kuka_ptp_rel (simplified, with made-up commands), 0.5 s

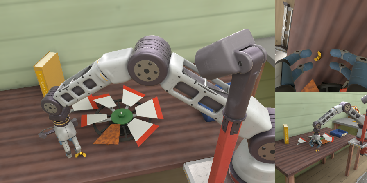R joints -66 52 74 0 53 45, 573 629 61, 1 1 -100, 93 36 1, 44, tips 18 -30 131, 18 30 130, -18 30 131, -18 -30 131. Torso joints 372. Base. Camera -147 470 884, 77 -13 -63, -20 -98 -4

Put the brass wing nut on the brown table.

PTP_REL {A1 0.57, A2 1.23, A3 1.60, A4 0.64, A5 -2.79, A6 15.08}
GRIP(31.4)
SET_thumb({thumb_x 0.0, thumb_y 4.8, thumb_z -1.1})
SET_index({index_x 0.0, index_y -6.6, index_z -0.2})
SET_middle({middle_x 0.0, middle_y -6.7, middle_z -0.3})
SET_ring({ring_x 0.0, ring_y 6.5, ring_z -0.1})
